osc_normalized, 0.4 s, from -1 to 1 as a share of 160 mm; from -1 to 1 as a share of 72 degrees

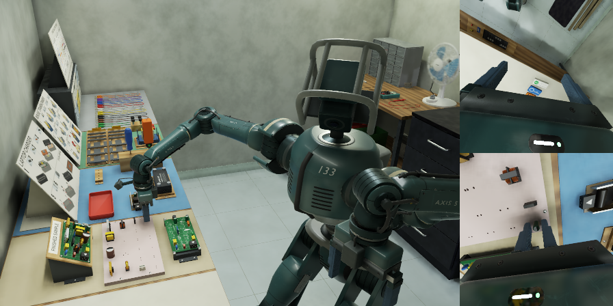R 419 -494 20, 0 -1 -100, -29 -96 1, 21. L 350 366 317, 0 0 -100, 0 100 0, 110. Base. Camera 869 710 865, -51 -75 -43, -83 56 0

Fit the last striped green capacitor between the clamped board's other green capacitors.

[-0.001, 0.000, -0.002, 0.000, 0.000, 0.000, 0.88, 0.000, 0.000, 0.000, 0.000, 0.000, 0.000, -1.00, 0.000, 0.000, 0.000]
